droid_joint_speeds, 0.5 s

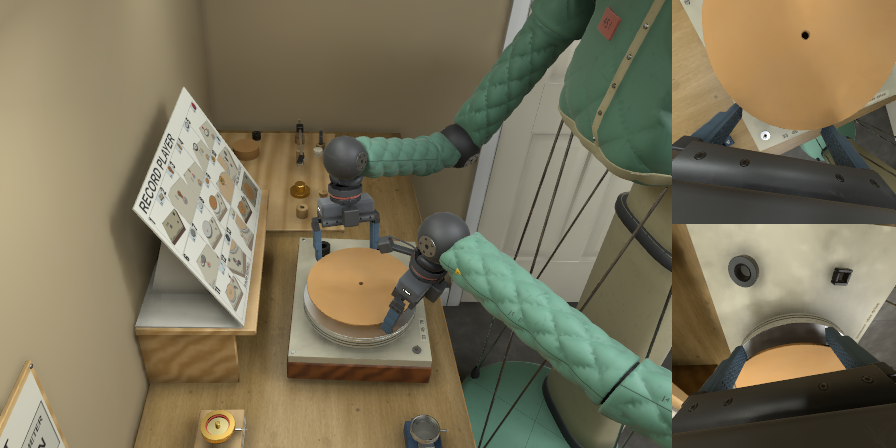R joints 18 14 -35 109 35 -105 129, 624 -4 964, -2 24 -97, -99 -11 -1, 110. L joints 20 48 -51 126 41 -83 14, 541 171 963, 17 -18 -97, -71 -70 0, 110. Torso joints 943. Base. Camera 826 932 1790, -15 -77 -62, -99 16 4

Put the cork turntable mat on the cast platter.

[-0.02, 0.00, -0.01, -0.03, -0.01, 0.04, -0.02, 0.00, -0.02, -0.01, -0.01, -0.03, -0.02, 0.03, -0.01, 0.00, 0.000, 0.000, 0.000, 0.000]
